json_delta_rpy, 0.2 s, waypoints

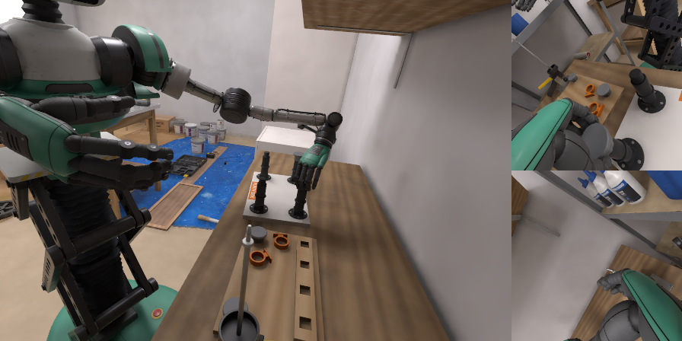R 459 -53 410, 17 99 -2, 91 -17 -39, 96, tips 15 -12 123, 21 106 124, 4 106 125, -13 107 122, -28 104 102. L 480 474 142, 0 0 -100, 3 100 0, 35, tips 15 -19 124, 21 -70 125, 4 -68 125, -13 -63 122, -28 -65 109. Base. Camera 748 -215 503, -51 75 -42, 80 59 9

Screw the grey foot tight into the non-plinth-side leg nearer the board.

{"right": {"position": {"x": 0.2, "y": 0.6, "z": -0.2}}, "left": {"position": {"x": 0.2, "y": 0.1, "z": -2.0}, "rotation": {"roll": 0.0, "pitch": 0.0, "yaw": 7.4}, "grip": 0.39, "thumb": {"thumb_x": 1.0, "thumb_y": 1.4, "thumb_z": 0.0}, "index": {"index_x": 0.0, "index_y": -1.9, "index_z": 0.0}, "middle": {"middle_x": 0.0, "middle_y": -1.9, "middle_z": 0.0}, "ring": {"ring_x": 0.0, "ring_y": -3.1, "ring_z": 0.0}, "little": {"little_x": 0.0, "little_y": -3.6, "little_z": 0.0}}}
